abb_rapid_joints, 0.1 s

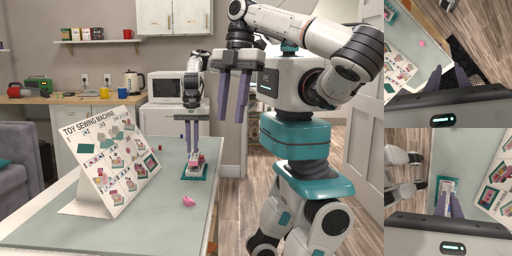R joints 105 25 -106 107 -80 78 3, 404 -70 939, 0 -1 -100, 97 -23 0, 14. L joints 134 65 -97 121 -69 110 -81, 354 313 1141, 15 13 -98, -68 73 -1, 41. Torso joints 367. Base. Camera 541 1061 1303, -12 -96 -24, -99 12 -2
T_ROB_R: MoveAbsJ [104.8,24.7,-105.8,107.4,-79.9,77.6,3.2], vmax, fine, tool0;
T_ROB_R: g_MoveTo 13.6;
T_ROB_L: MoveAbsJ [133.8,65.2,-97.4,120.8,-68.7,109.7,-81.1], vmax, fine, tool0;
T_ROB_L: g_MoveTo 41.1;
Set_torso [367.4];
Set_base [0.0,0.0,0.0];

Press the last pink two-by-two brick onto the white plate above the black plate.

T_ROB_R: MoveAbsJ [104.8,30.7,-106.3,106.2,-80.2,78.8,-4.3], vmax, fine, tool0;
T_ROB_R: g_MoveTo 48.9;
T_ROB_L: MoveAbsJ [133.8,65.1,-97.5,120.8,-68.7,109.6,-81.0], vmax, fine, tool0;
